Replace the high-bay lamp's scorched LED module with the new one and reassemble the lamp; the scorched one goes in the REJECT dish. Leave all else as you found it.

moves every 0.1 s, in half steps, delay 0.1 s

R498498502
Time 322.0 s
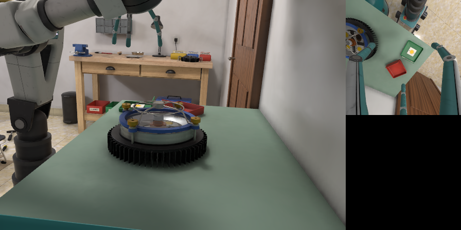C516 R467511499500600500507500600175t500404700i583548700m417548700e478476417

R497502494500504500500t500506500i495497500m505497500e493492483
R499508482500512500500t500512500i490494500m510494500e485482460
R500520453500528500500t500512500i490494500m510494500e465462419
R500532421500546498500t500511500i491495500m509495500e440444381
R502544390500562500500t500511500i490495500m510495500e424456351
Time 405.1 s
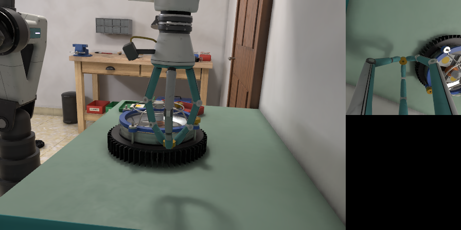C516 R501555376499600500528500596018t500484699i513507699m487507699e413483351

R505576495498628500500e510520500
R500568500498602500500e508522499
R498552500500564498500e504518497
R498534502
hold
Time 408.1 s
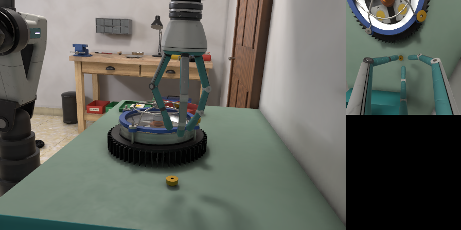C516 R507543387500600500571500430032t500477699i519511699m480511700e418473357

R534468610500634500500e558450561
R535474612500630500500e556454563
R534476608500624500500e553456566
R529480592500604500500
R521484569500578498500
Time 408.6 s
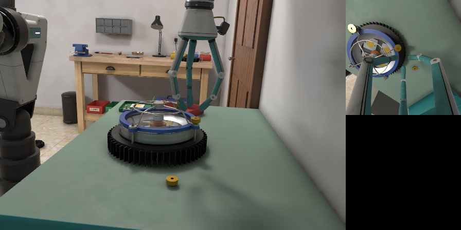C516 R514539407499600500499500400032t500477699i519511699m480511700e429462370

R512490543500550498500
hold
hold
hold
hold
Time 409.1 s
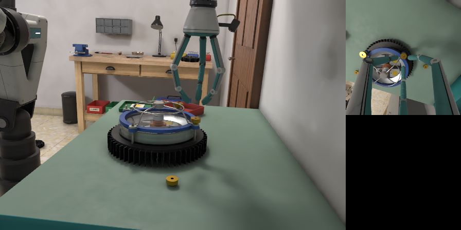C516 R516538412500600500477500403032t500477699i519511699m480511700e432460374

R498514502500516500500
R498532502500532500500
R498550500500538500500
R496556501500534500500e508514497
R496548503
R496536503500510500500t500502500i498499500m503498500
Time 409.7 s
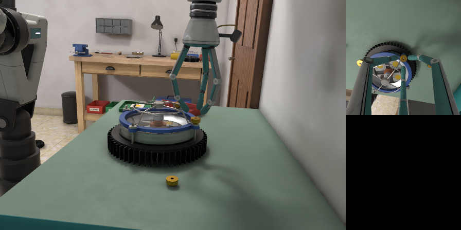C516 R515546412500600500458500409032t500477699i519511699m480511700e432462373

Rt500505500i496498500m505497500
R498508502i496498500
Rt500505500i496498500m505497500
Rt500505500i496498500m504498500
Rt500501499i498499499m502499499
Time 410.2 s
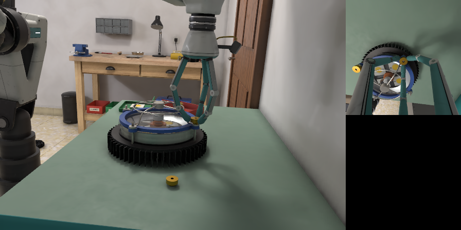C516 R515550412500600500456500410021t500483700i515509700m486508700e433463373

Rt500506497i491494496m509495496
Rt500512495i483490493m517490493
Rt500516494i479488491m521488491
Rt500515495
hold
hold
Rm520490492
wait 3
R498494500500452500500
R498494500500402500500e502522489
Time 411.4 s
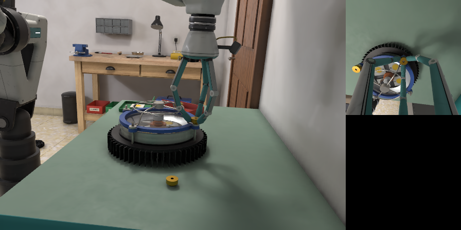C516 R515550412499600500460500408018t500485698i514508699m487507699e433463373

R498496500500362500500
R498494500500350498500e503530485
R498494502502346498500
R498494502502346500500t500514496i481487492m522492492e502524489
R498496502500344500500
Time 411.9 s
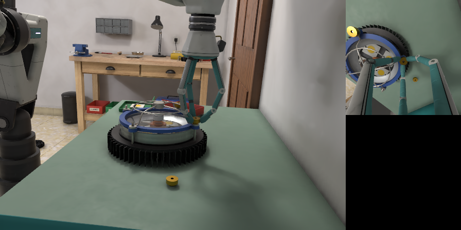C516 R515550412500600500549500413018t500485698i513509699m486506699e433469370

R498494502500344500500
R498494502500344498500e502526489
R498496502500346500500
R496496503500346500500e505520495
R496496503500346500500
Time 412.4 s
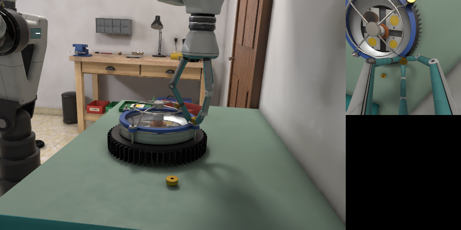C516 R515550412500600500599500517018t500485698i514508699m487507699e434474368

R496494503500344500500e503522493
R496496503500344500500
R496496503500344500500e503520495
R496496503500346500500t500513496i480486491m523492491
R496494503500346500500e504516497
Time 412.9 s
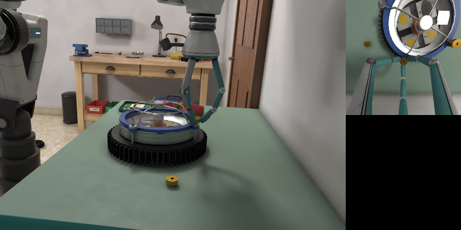C516 R516550412500600500539500592018t500485698i514509699m487507699e435478367

R496496503500344500500
R496496503500344498500e503518495
R496496503500344498500
R494494503500346498500e501516496
R496494501500346500500
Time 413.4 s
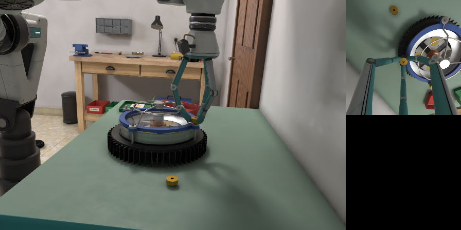C516 R516550412500600500427500568018t500485698i514508699m487508699e435481366

R496496501500346500500e506514501
R496496501500352500500
R496496501500394498500
R496496501500442498500
hold
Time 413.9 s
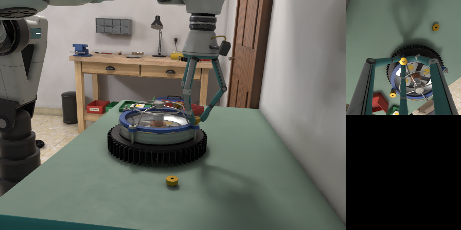C516 R516550412500600501401500488018t500485699i514508699m487507699e436484366

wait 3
Rt500507498i490493496m512496496
Rt500501500i500500501m500500501
Rt500499500i501500500m499500500
Rt500499500i501501500m499501500
Rt500498499i502501499m499501499
hold
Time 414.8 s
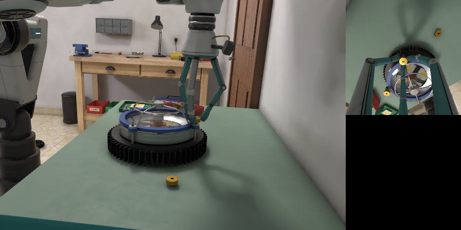C516 R515550412500600501401500483023t500482699i516509699m484508700e435484365

Rm499501500
R498496502m500501500
R498494502498510500500
R498488502498528500500
R498484502500560500500t500501500
R498480502500598500500e499480504
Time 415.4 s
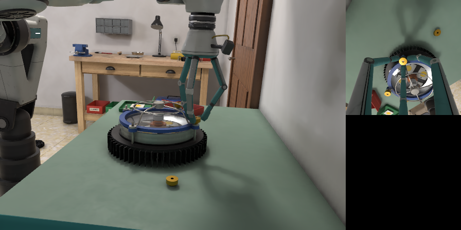C516 R515549412500600500400500497025t500481698i517510699m484509699e436483366

R498482502500628500500t500500501m498501500e499478506
R498486502500644500500t500498501i501501501e499476506
R497492505500648500500e499484504
R498496502500650500500e499484504
R496496503500650500500
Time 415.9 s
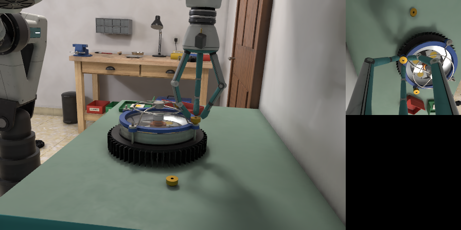C516 R516547412500600500434500575028t500480699i518511700m482510699e435479367

R498496502500650500500
R496498503500650502500e499488504
R498498502500650502500
R498496502500650500500e499482506
R498496502500650500500
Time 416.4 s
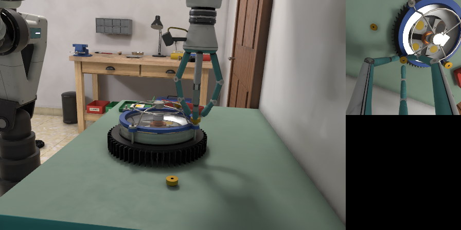C516 R515547412499600500535500594029t500480699i518511700m482510699e434476368

R496498503500650500500e499482506
R498498502500650500500
R498498502500650500500e499480508
R498496502500648500500
R496496503500648500500e497478509
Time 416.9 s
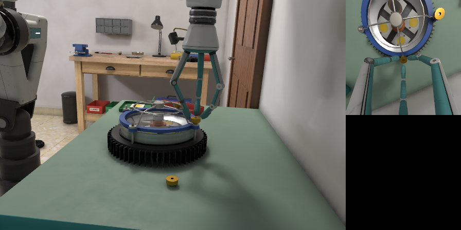C516 R516547412500600500600500503029t500480699i518511700m482510699e434471369

R496498503500650500500
R498496502500650500500e498476511
R498498502500650500500
R498500502500650500500
R496504503500650500500e500482510
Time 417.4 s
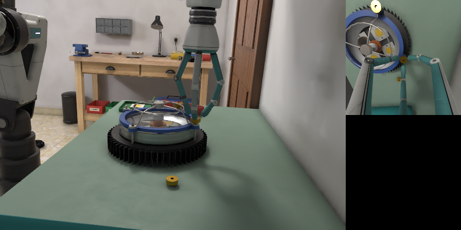C516 R516547412500600500551500414029t500480699i518511700m482510699e433466371

R496510503500650500500
R498514502500650500500e501478514
R498512502500624500500t500504500i495497500m504497500e503482514
R498506502500578500500
Rt500504500i495497500m504498500
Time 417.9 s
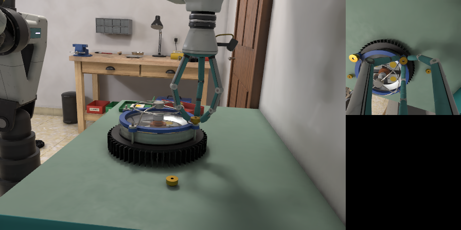C516 R516549412500600500464500407024t500482699i516509700m484509700e433462373

Rt500500501i498499499m501499499
Rt500506498i490495496m509495497
Rt500512496i483491493m516490494
Rt500516494i478488491m521487492
hold
R498498502500474500500
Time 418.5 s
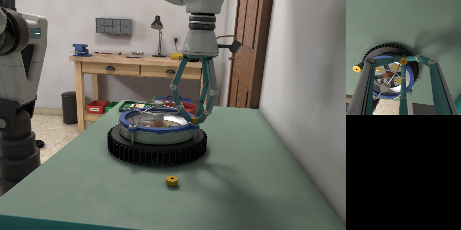C516 R515550412500600500456500410018t500485699i514508699m486508699e433462373

R498498502500426500500
R498496502500382500500e506528487
R496496503500356500500i481486492
R496496503500348498500e504526487
R496498503500346498500
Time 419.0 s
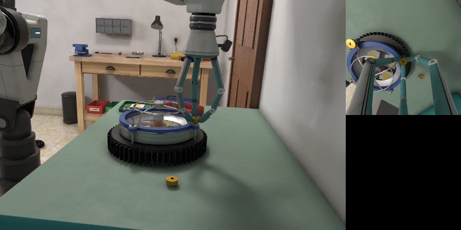C516 R516550412500600500529500404018t500485699i512509699m486508699e433466371

R496496503500346500500
R496496503500346500500e504528489
R496496503500346500500
R496496501500344500500i482485492m521489491
R496498501500344500500e507526493
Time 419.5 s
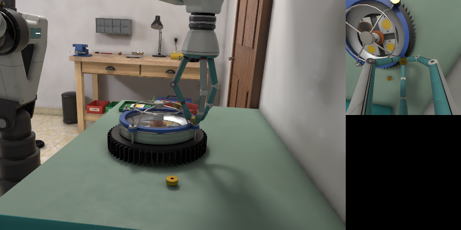C516 R516550412500600500600500495018t500485699i512509699m486508699e434472369

R498496502500344500500
R498496502500346500500e503518495
R498496502500346500500
R496496501500346500500
R496496503500344500500e503524493
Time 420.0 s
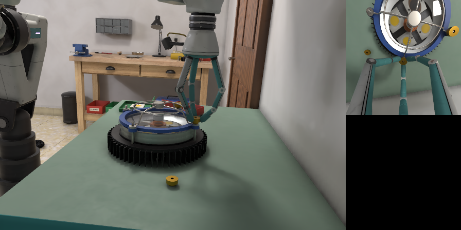C516 R516549412500600500558500581018t500485699i513508699m486508699e435476368

R498496500500344500500
R498496502500344500500e506516499
R498496502500346500500i483485492
R496496503500346498500e503516495
R496496501500346498500
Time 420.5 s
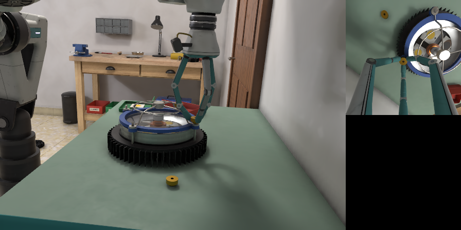C516 R516549412499600500453500588018t500485699i513508699m487508699e435480367

R498496500500344498500e501514496
R498496500500344500500
R498496502500344500500
R498496502500372500500m520488492e502512498
R498496502500418498500
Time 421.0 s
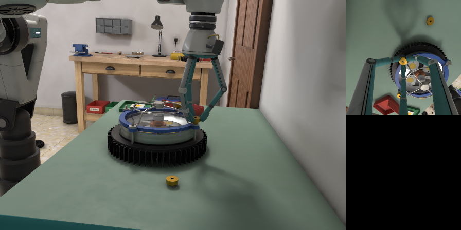C516 R515549412499600500400499493018t500484699i513508699m486508699e436483366

hold
hold
R498496502500498500500
hold
Rt500511496i487489494m515491494
